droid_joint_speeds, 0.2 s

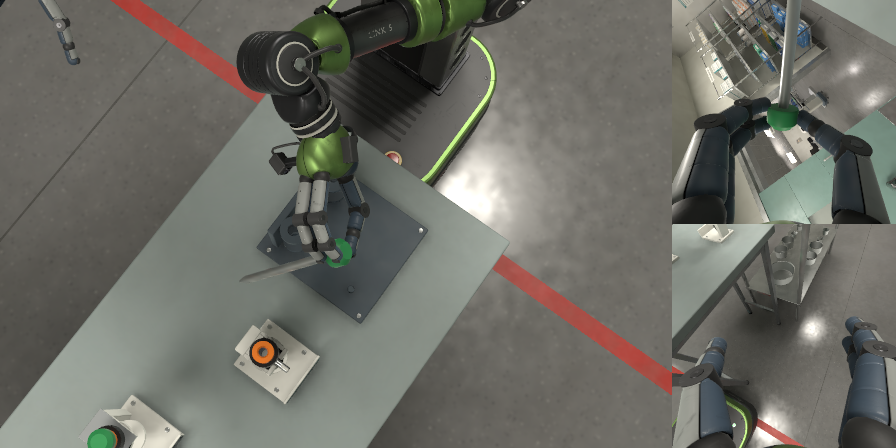R joints 37 8 79 58 -107 12, 547 -338 141, 70 36 -61, 47 -88 2, 126, tips 0 -75 146, 12 74 147, -12 74 147. L joints -22 0 113 -53 -112 21, 541 254 324, 71 67 -24, -58 34 -74, 25, tips 0 21 144, 12 -22 146, -12 -20 146. Torso joints 812. Base. Camera 690 358 1309, -17 -12 -98, -59 81 0

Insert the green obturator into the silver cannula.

[0.00, 0.00, 0.00, 0.00, 0.00, 0.00, 0.00, 0.000, 0.000, 0.000, 0.000, 0.000, 0.000, 0.000, 0.000, 0.000, -0.02, 0.36, -0.40, -0.60, -0.11, -0.66, 0.92, 0.000, 0.000, 0.000, 0.000, 0.000, 0.000, 0.000, 0.000, 0.000, 0.000, 0.000, 0.000, 0.00]
